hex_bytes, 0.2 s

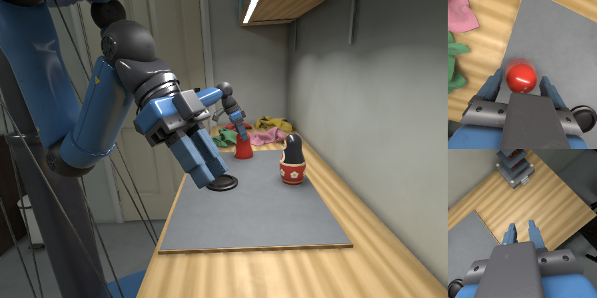R -29 154 352, 50 81 -30, -52 0 -85, 28. L 69 333 1178, 34 94 5, 16 0 -99, 80. Base. Camera 449, -2 32 95, 100 6 0

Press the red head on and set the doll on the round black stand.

800800800800800800B487C08008AC80080080024E800800800
